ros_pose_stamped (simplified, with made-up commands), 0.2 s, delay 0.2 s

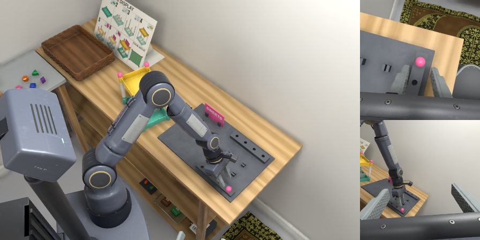R 301 -158 446, 60 80 -7, 74 -52 43, 110. L 518 163 85, 28 -33 -90, -77 -64 -1, 37. Base. Camera 174 -429 1327, 16 59 -79, 97 -26 0
right_pose: {position: {x: 0.3009, y: -0.1581, z: 0.4463}, orientation: {x: -0.566, y: -0.463, z: -0.662, w: 0.165}}
right_gripper: {position: 0.1100}
left_pose: {position: {x: 0.5176, y: 0.1634, z: 0.0848}, orientation: {x: 0.882, y: -0.415, z: 0.204, w: 0.091}}
left_gripper: {position: 0.0375}
base: {forward: 0.0000, left: 0.0000, turn_left: 0.000}

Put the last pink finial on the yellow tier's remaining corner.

right_pose: {position: {x: 0.3010, y: -0.1582, z: 0.4463}, orientation: {x: -0.565, y: -0.464, z: -0.662, w: 0.165}}
left_pose: {position: {x: 0.5268, y: 0.1510, z: 0.0632}, orientation: {x: 0.881, y: -0.417, z: 0.200, w: 0.099}}
